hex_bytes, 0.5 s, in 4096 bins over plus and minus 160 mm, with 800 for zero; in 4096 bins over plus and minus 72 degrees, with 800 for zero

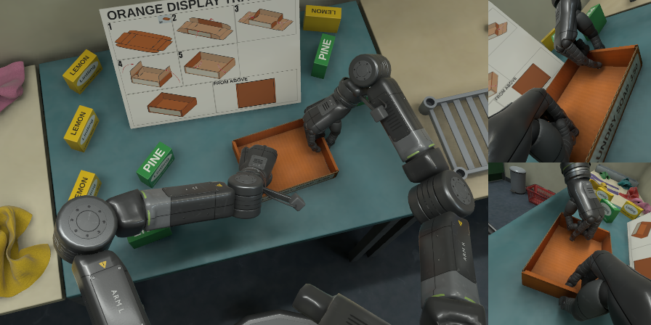R 188 1139 491, 7 95 -29, -97 0 -26, 2, tips 15 33 125, 17 54 124, 7 45 63, -10 43 55, -22 41 52. L 56 1146 428, 4 99 10, -26 10 -96, 0, tips 21 -42 81, 18 -41 122, 6 -43 74, -10 -40 66, -22 -39 60. Base. Camera 1939, 1 93 37, 100 -1 0

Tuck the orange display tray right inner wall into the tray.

7D28246F580A7BC7E9FF580080080080080080080080080080080080080080080082179174B81E810801FF38008008007F27C580F8008008008008008008008008007F78017FE
